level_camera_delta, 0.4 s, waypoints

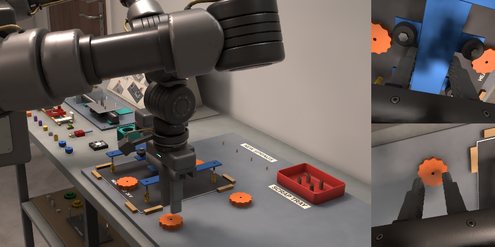R -31 535 972, 0 100 0, -53 0 85, 26. L -56 532 1176, 0 100 0, -85 0 -52, 44. Camera 1456, 0 36 93, 100 1 0

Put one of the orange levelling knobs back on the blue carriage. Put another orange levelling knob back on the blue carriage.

R499500500 L499502501500500500490
